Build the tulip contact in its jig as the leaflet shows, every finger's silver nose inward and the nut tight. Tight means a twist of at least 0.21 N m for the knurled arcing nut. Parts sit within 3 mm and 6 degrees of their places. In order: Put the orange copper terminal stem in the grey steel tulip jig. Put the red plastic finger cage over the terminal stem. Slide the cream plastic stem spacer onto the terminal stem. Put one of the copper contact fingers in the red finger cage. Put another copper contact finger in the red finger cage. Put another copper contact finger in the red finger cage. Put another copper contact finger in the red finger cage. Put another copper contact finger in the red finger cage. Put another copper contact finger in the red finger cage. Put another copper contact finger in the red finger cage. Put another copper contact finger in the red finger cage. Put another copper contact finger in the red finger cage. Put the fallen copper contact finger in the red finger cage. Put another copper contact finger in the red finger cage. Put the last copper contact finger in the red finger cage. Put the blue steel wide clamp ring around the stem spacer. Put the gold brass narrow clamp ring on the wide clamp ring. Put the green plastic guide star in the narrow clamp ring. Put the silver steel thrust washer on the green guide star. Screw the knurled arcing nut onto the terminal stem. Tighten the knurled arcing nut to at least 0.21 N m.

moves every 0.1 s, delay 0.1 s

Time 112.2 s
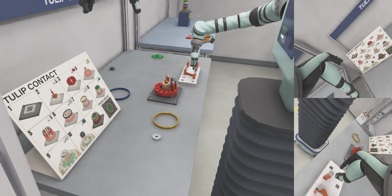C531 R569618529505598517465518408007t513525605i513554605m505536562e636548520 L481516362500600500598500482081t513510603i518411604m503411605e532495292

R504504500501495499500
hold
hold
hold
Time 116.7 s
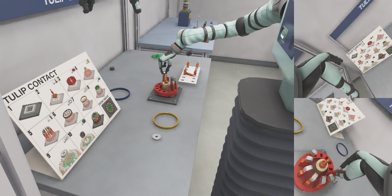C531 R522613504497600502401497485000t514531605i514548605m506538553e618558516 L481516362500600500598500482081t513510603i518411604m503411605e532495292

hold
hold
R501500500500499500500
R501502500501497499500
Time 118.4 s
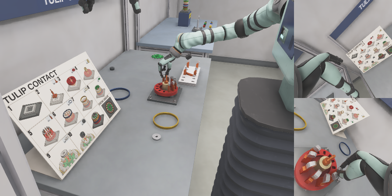C531 R522618504498600503402498482000t514531605i514549606m506538553e617559515 L481516362500600500598500482081t513510603i518411604m503411605e532495292

Rt501498500
Rt501498500i501501500
Rt500498500i500502500
Rt500496500i500504500
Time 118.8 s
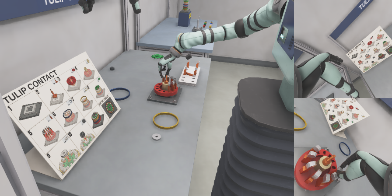C531 R522618504498600503402498482002t514529605i514550606m506538553e617559515 L481516362500600500598500482081t513510603i518411604m503411605e532495292

Rt500497500
Rt500497500i500501500
hold
R502496500
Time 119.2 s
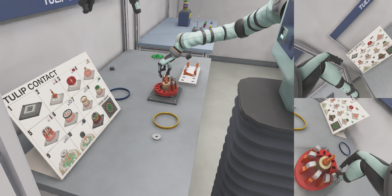C531 R522617504498600503402498482006t514527605i514553606m506538553e617559515 L481516362500600500598500482081t513510603i518411604m503411605e532495292

R503485501500497500500
R505475504500493500500t501498500
R516473518500484499500t500499500m500500502
R528476533500475499500i499500500m500500505e516476512
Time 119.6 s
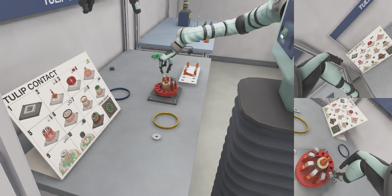C531 R526609507498600503405499470008t514525605i514553606m506538553e620552519 L481516361500600500598500482081t513510603i518411604m503411605e532495292

R536486543499471499500t499500500m500498506e516487506
R540497548498470499500
R540505549499471499500m500499503
R539511548500471499500
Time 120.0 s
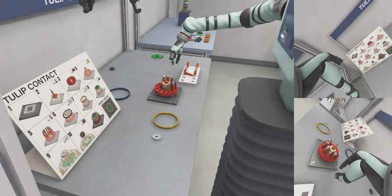C531 R542607527498600501427499432007t513525605i513553606m506536559e625549521 L481515362500600500598500482081t513510603i518411604m503411605e532495292

R538517547500471498500m500500502
R536521543500472498500
R526520530501477498500m500500502
R516518517501482498500
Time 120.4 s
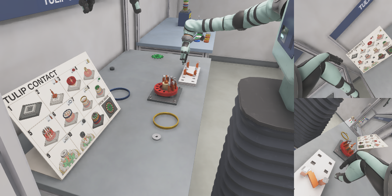C531 R557616545499600500459499409007t513525605i513553606m506536561e612551518 L481516362500600500598500482081t513510603i518411604m503411605e532495292

R509510507501489499500
R504503501m500501501
hold
hold
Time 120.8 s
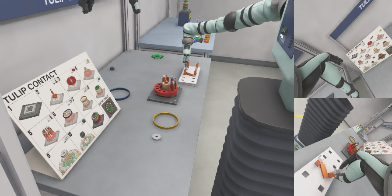C531 R559619547499600500469500405007t513525605i513553606m506536562e605552516 L481516362500600500598500482081t513510603i518411604m503411605e532495292

hold
hold
R501505498t499504500i500496500
R501511498500501500500t499506500i500494500
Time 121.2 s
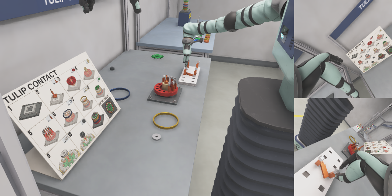C531 R559621547500600500468500405007t513525605i513552606m506537562e604552516 L481516362500600500598500482081t513510603i518411604m503411605e532495292

R501510498i500494500
R501505499t500506500i501494500
Rt501502499i501497499
Rt501506498i501493497m500500499
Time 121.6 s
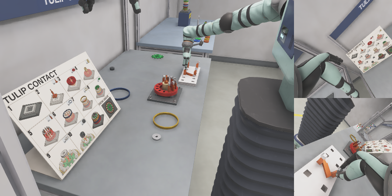C531 R559624547500600500468500405000t512530605i513548607m506537562e598552513 L481516362500600500598500482081t513510603i518411604m503411605e532495292

Rt501510496i502489495m500500497
hold
R501497499t501511497m500500497
R501490499m500500497
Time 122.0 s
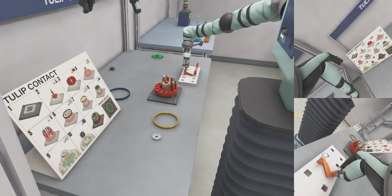C531 R559624547500600500468500405000t513530604i514547605m506537560e598552513 L481516362500600500598500482081t513510603i518411604m503411605e532495292

R499481497500501500500
R494472490500504500500
R487466481500507500500m500500497
R477467470500510500500
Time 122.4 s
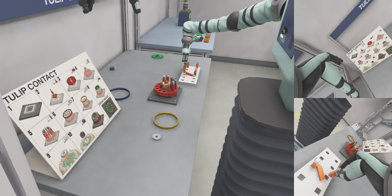C531 R556614543501600501463501407000t513530605i514547605m506537557e613551518 L481515362500600500598500482081t513510603i518411604m503411605e532495292

R469470463499511501500
R465474459499511501500m500500498
R463477457499511501500
R463481457499511501500
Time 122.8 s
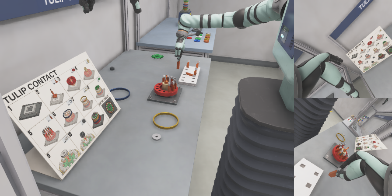C531 R541603527501600501448502415000t513530605i514547605m506537554e616549520 L481516362500600500598500482081t513510603i518411604m503411605e532495292

R463484457499511501500m500501499
R463487456499512501500
R463492456499512501500
R469501463499511501500
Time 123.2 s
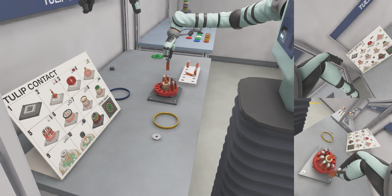C531 R524598508501600501434501425000t513530605i514547605m506538553e609550518 L481516362500600500598500482081t513510603i518411604m503411605e532495292

R476511472499510501500
R487518485500507501500e491510493
R496520495
R501513499
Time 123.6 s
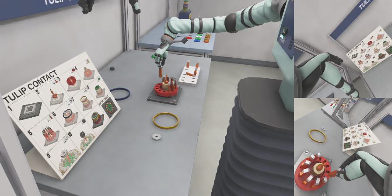C531 R517606501501600500427501432000t513530605i514547605m506538553e605554515 L481516361500600500598500482081t513510603i518411604m503411605e532495292

R501503500
hold
hold
hold
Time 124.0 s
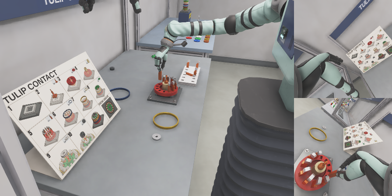C531 R517607501500600500427500432000t513530605i514547605m506538553e605555514 L481516362500600500598500482081t513510603i518411604m503411605e532495292

R501505500502503502500
R502511500503506503500
R502511500502504502500t502510496i501490497
R501507500
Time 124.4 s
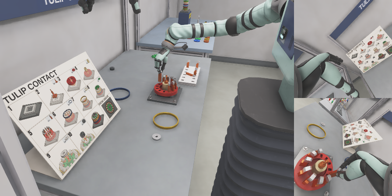C531 R517611501498600503423500436000t513531605i514547605m506538553e607557514 L481516362500600500598500482081t513510603i518411604m503411605e532495292

R501504499
R501501499
R501500499
hold
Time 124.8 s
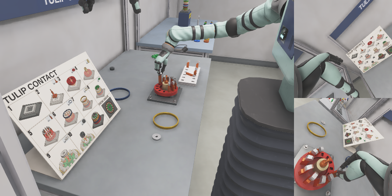C531 R517613501498600503423500436000t513531604i513547606m506538553e606558513 L481516362500600500598500482081t513510603i518411604m503411605e532495292

hold
hold
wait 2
R501500499
R502502499499500501500
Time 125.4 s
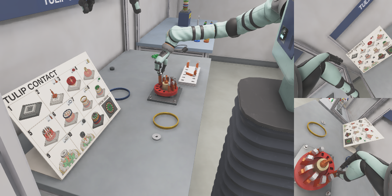C531 R517613501498600503423500436000t513531604i513547606m506538553e606558513 L481516362500600500598500482081t513510603i518411604m503411605e532495292

R502503499
R501502499499500501500
R501503500
R501505500
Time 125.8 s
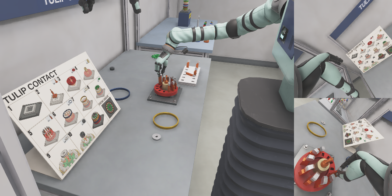C531 R517615501496600502423498436000t513531604i513548606m506538553e607560513 L481516361500600500598500482081t513510603i518411604m503411605e532495292

R501498500
hold
hold
hold
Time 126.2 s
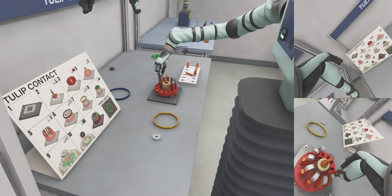C531 R517615501496600502423498436000t513531604i513548606m506538553e607559513 L481516362500600500598500482081t513510603i518411604m503411605e532495292

hold
hold
R502491499
R501485499
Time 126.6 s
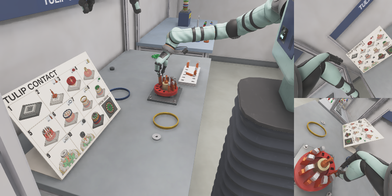C531 R518613501496600502423498436000t513531604i513548606m506538553e607559513 L481516362500600500598500482081t513510603i518411604m503411605e532495292

R501484500
R501485500t501508498i502489496
R501489499
R501494499
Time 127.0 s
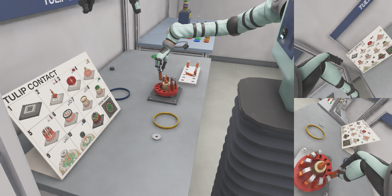C531 R518608501496600502423498436000t513530604i514547606m506538553e608556515 L481516362500600500598500482081t513510603i518411604m503411605e532495292

hold
hold
hold
hold
hold
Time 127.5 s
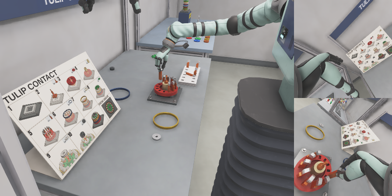C531 R518608501496600502423498436000t513530605i514547606m506538553e608556515 L481516362500600500598500482081t513510603i518411604m503411605e532495292

R501499500
hold
Rt501510497
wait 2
R502505500499500502500
R502511500498499504500
R501510500499499504500
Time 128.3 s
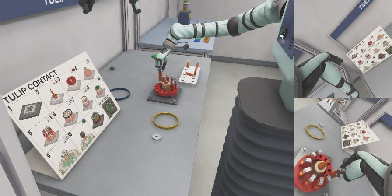C531 R518611501494600500424495436000t513530605i514547606m506538553e609558514 L481516362500600500598500482081t513510603i518411604m503411605e532495292

R501507499
R501504499
R501501500
hold
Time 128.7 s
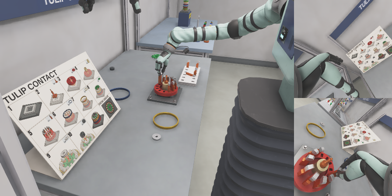C531 R518613501492600500424494435000t513530605i514547606m506538553e609560513 L481516362500600500598500482081t513510603i518411604m503411605e532495292

R501499499
hold
hold
hold
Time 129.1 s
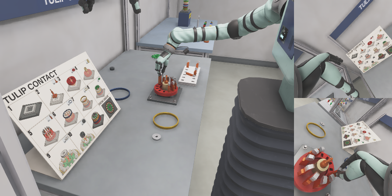C531 R518614501492600500424494435000t513530605i514547606m506538553e609560513 L481516362500600500598500482081t513510603i518411604m503411605e532495292

R501500500
R500502500
R500503499
R501503499
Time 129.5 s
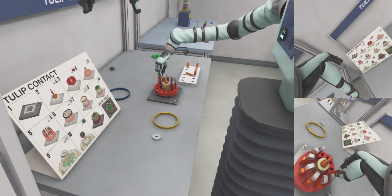C531 R517615501492600500424494435000t513530605i514547606m506538553e608561512 L481516362500600500598500482081t513510603i518411604m503411605e532495292

R501503499
R501503499500501500500
R501503500
R501503500
